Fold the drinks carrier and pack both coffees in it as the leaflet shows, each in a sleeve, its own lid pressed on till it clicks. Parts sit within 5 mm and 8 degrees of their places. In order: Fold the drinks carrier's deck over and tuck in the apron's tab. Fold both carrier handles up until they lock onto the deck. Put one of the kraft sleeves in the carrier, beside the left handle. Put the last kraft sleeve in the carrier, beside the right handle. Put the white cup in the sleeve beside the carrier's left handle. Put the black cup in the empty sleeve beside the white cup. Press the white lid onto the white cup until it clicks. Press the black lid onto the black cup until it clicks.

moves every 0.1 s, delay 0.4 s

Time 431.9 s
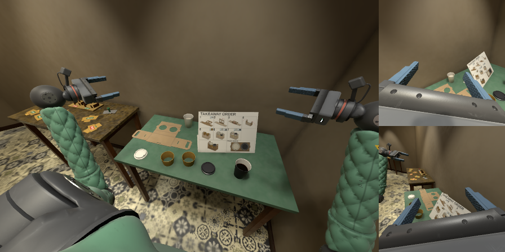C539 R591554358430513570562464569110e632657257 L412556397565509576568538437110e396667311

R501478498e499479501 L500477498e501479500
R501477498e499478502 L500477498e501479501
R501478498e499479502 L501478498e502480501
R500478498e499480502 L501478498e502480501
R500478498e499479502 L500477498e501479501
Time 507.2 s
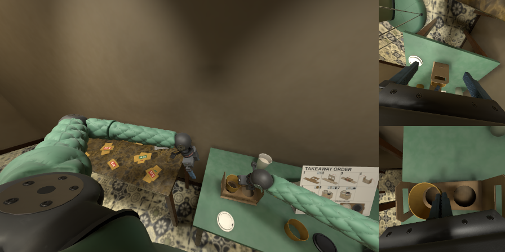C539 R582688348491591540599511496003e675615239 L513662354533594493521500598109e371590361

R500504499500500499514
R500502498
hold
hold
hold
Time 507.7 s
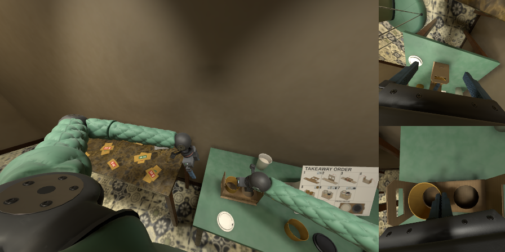C539 R581693348491591541599511497003e674618238 L513662354533594493521500598109e371590360

hold
R501487499
R502473498500502500500e505488505
R507460493499507499500e508483503
R513455487497511498500e509482500
R522460479496513498500e512482490
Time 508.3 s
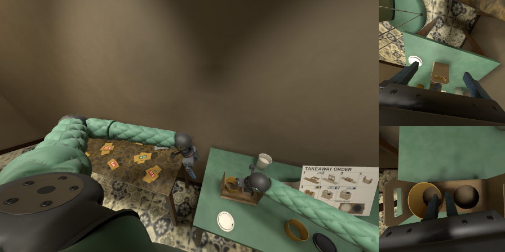C539 R581694348492591541599510497017e674619238 L513662354533594493521500598109e371590360

R532468472496514497503e514482480
R539479464496515497500e515483470
R541489462496515497500e514485465
R541500461496515497500e511488464
R541507461496514497500e509489463
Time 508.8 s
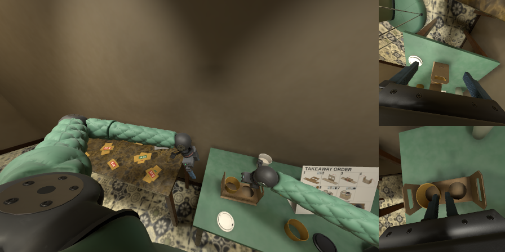C539 R587676343499592538598508482017e679610236 L513662354533594493521500598109e371590360

R540513463496514497500e507491466
R539517464496514497500
R537523464496515497503
R536527465496515497500
R530530470496513497500
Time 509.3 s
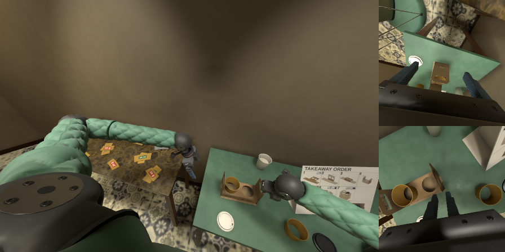C539 R608672324514594530590501456020e686602216 L513662355533594493521500598109e371590361

R526532474497512497500e499502488
R518527482498510498500
R510517490498507499500
R503510495
R501504498
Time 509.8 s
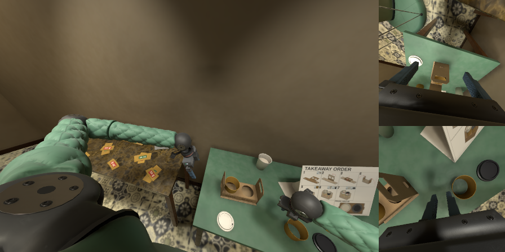C539 R628685307525595518575492434023e687600199 L513662355533594493521500598109e371590361

hold
hold
hold
hold
hold
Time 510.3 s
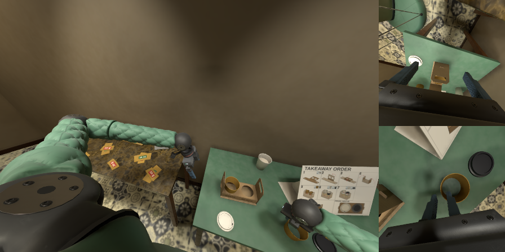C539 R633695301529595512567489427023e686601197 L513662355533594493521500598109e371590361

R498499500500501500500
hold
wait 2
R501506500500499499500
R502513501
R503519502
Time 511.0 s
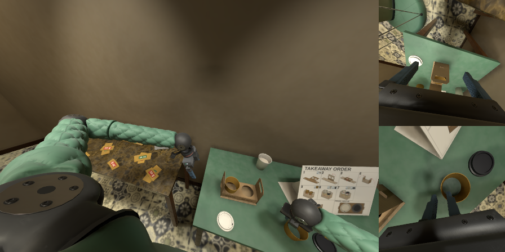C539 R633695302529595512567489426023e686602197 L513662355533594493521500598109e371590361

R504520502
R504517501
R503512500
R502505499
R501501499
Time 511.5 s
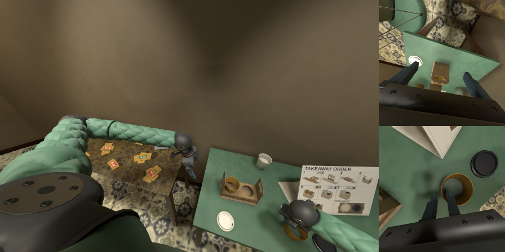C539 R634700302529595512567488427023e685604198 L513662355533594493521500598109e371590361

hold
R499499499500500500477
hold
hold
hold
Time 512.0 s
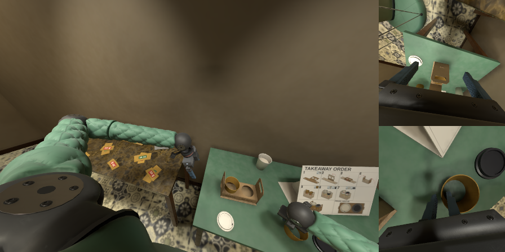C539 R636706303529595512567488427023e684606199 L513662355533594493521500598109e371590361

R499497499
R493490496
R486482493
R475474493500501500500e501498508
R466469496
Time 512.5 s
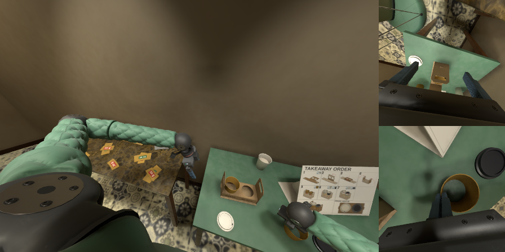C539 R635706303529595512567488427003e684607199 L513662355533594493521500598109e371590361

R460467501500502500500
R459470506
R458474512
R457476516500501500500e490517544
R458478521500502500500e487517550
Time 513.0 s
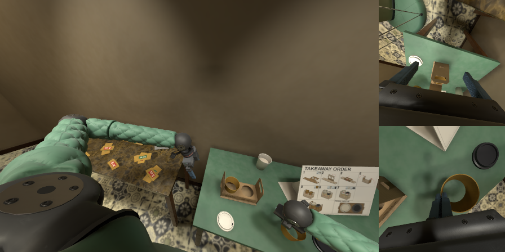C539 R623694301529595512566489426003e685606201 L513662355533594493521500598109e371590361

R459481526
R462486530500501500500
R465491534500501500500
R470495540500501500500
R479501543500502500500e478510547
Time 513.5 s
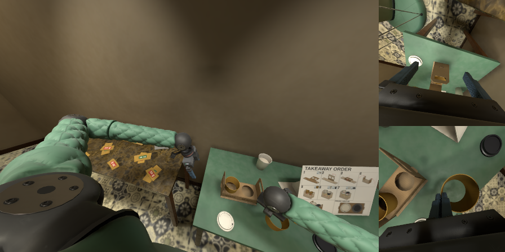C539 R601681309530595511564489424003e680614219 L513662355533594493521500598109e371590361

R488507545
R496512546501501500500
R506516542501501500500
R512517536501501500500
R512514525
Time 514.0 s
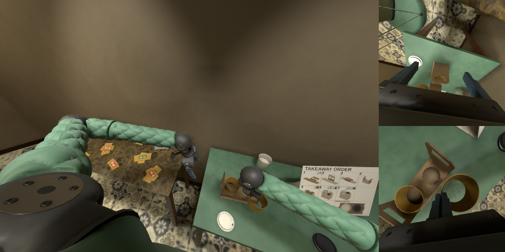C539 R586679330530595509562488423003e669623244 L513662354533594493521500598109e371590360

R509509515
R506504506
R503501502
hold
hold
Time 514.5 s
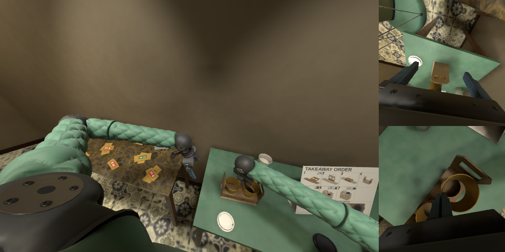C539 R589688349530595509561488422003e662625256 L514662354533594493521500598109e371590360

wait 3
R501499497
R502499497
hold
R501499499500501500500
R500499499
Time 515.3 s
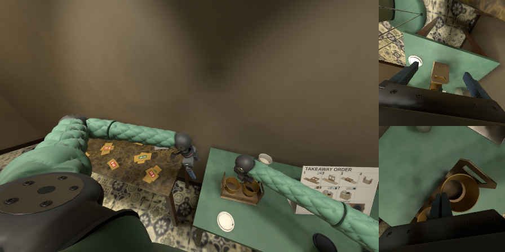C539 R590689351530595510561488422003e662625256 L514662354533594493521500598109e371590360

R500500499
R500504499
R500509498
R500511498
R500508499
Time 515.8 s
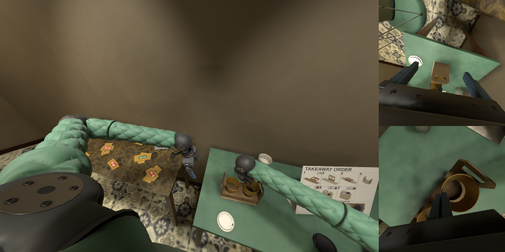C539 R590689351531595509561488421003e662625256 L514662354533594493521500598109e371590360

R500506499
R500504499500500500514
R500502499
hold
hold
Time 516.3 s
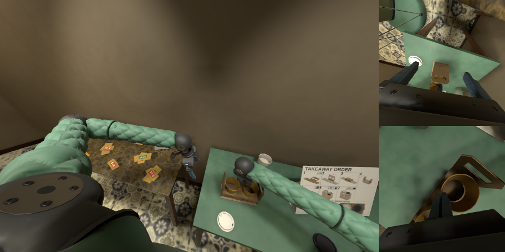C539 R590693350531595509560488421003e661627255 L514662354533594493521500598109e371590360

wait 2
R501488499e502494505
R502475499501499500503e505489506
R505461503502496500500e510483505
R510455506503494500520e512479504
R519455513504493500500e514475502
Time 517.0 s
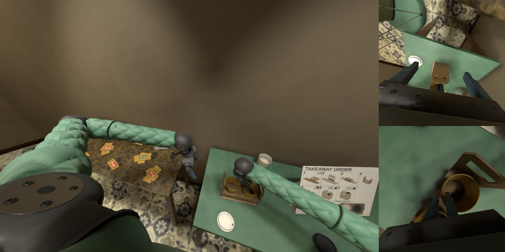C539 R590695351531595509560488421017e661628255 L514662354533594493521500598109e371590360

R525460518504492500519e515474500
R533466524504491499500
R537474527504491499519
R541483529504492500500
R541491529505492500519
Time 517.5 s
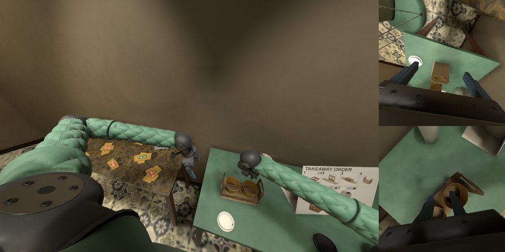C539 R594676354530594515566491426037e667618256 L514662354533594493521500598109e371590360

R543497530505492499500
R542503530505492499505
R540511529505492499500e502496500
R539518528505492500500e500499502
R533524523504492500500
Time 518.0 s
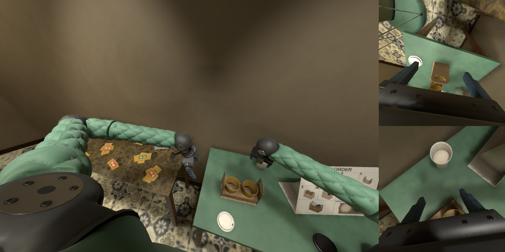C539 R614665369527593527577496437094e674607253 L513662354533594493521500598109e371590360

R528528519504492499500
R518524512504494499500
R510518506
R504509502501499500500
R501504500501499500500
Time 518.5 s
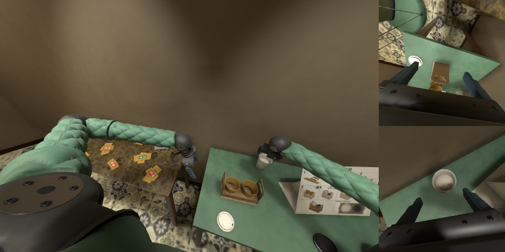C539 R634672385523590537586499449099e676605251 L513662354533594493521500598109e370590360

hold
hold
hold
R502506502
R504513505
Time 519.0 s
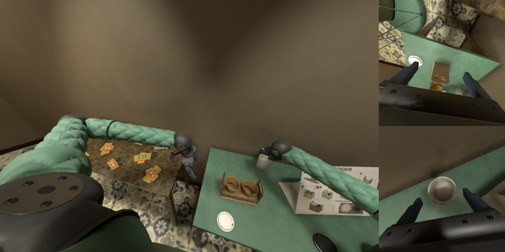C539 R640680389521588542589500454099e674608250 L513662354533594493521500598109e370590360

R505518507
R505518508499500500500
R504516507
R503511505
hold
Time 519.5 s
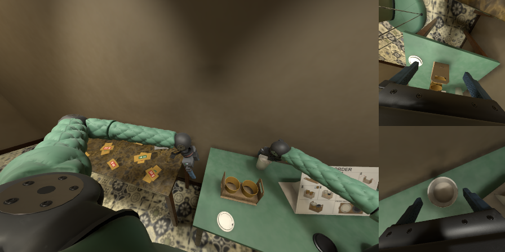C539 R640683391521588542589501454099e673609251 L513662354533594493521500598109e370590360

R501500499
R501498498501501500494
hold
R501499499500500500500
hold
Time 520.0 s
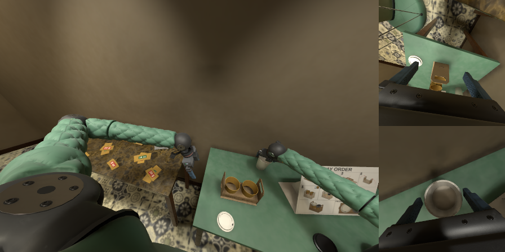C539 R642691394521589541589500454099e670612254 L513662354533594493521500598109e370590360

R500499499500500500494
hold
R500498498500500500494
hold
hold
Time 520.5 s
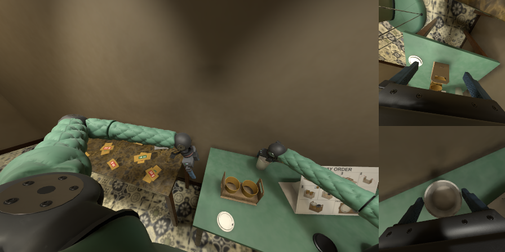C539 R642691395521589541589500454093e670612255 L513662354533594493521500598109e370590360

R500498499500500500494
hold
R500498498500500500494
hold
R501498498500500500504
